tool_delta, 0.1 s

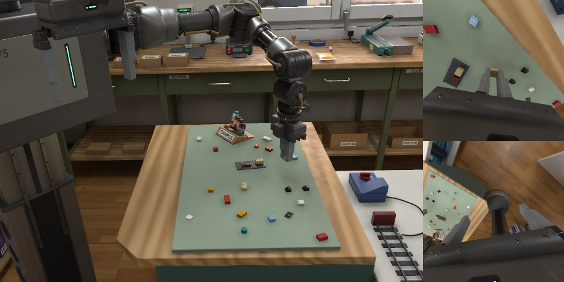R -178 183 556, 0 100 0, -70 0 -72, 110. L 209 604 1050, 0 100 0, 48 -1 -88, 15. Base. Camera 1545, -2 46 89, 100 3 0

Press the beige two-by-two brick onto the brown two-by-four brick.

R500500500500500500500 L459443499500500525492 B500500500
